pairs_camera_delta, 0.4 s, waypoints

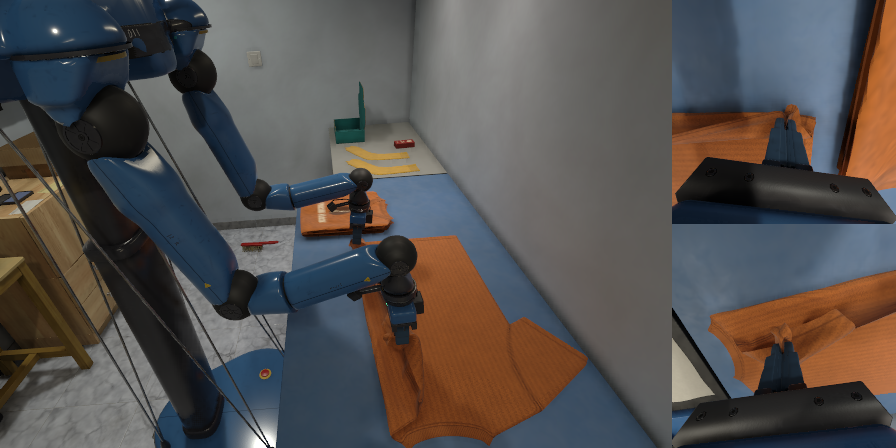R 142 244 761, 14 83 54, -4 -54 84, 5. L 71 53 1192, -2 84 55, 13 -54 83, 3. Base. Camera 1528, -6 -84 -54

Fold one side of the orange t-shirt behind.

R: position x=-46 y=+2 z=-2 rotation rx=+0.1 ry=+0.9 rz=-1.3 grip=+1 | L: position x=-15 y=+2 z=+0 rotation rx=-0.7 ry=-0.3 rz=-3.1 grip=-2 | base forward=+0 left=+0 turn_left=+0.0
